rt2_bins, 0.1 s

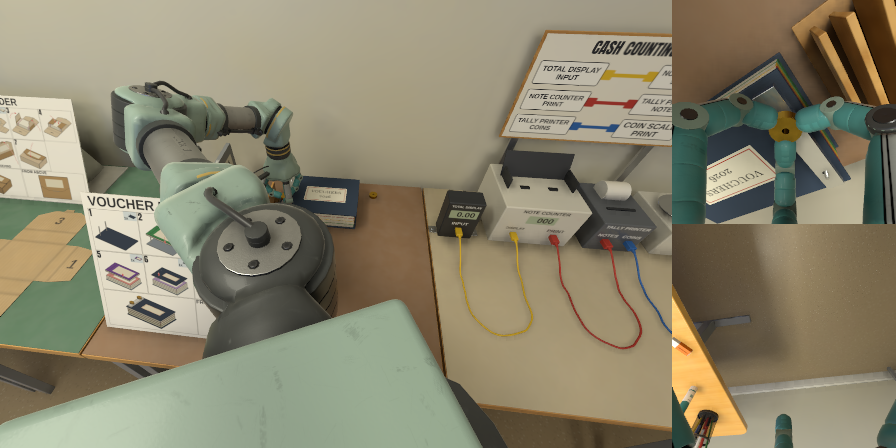R 245 -707 199, 0 0 -100, 90 44 0, 142, tips 0 -101 134, 88 51 134, -88 50 134. L 114 720 64, 0 -1 -100, -88 47 0, 18, tips 0 19 131, 16 -5 131, -14 -7 131. Base. Head 72 47. Camera 47 75 643, 21 64 -74, 95 -32 0

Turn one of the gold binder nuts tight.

0 128 128 128 128 128 128 0 128 128 128 128 128 128 128 128 128 128 128 128 127 129 128 250 128 128 128 128 128 128 128 128 128 128 128 128 128 128
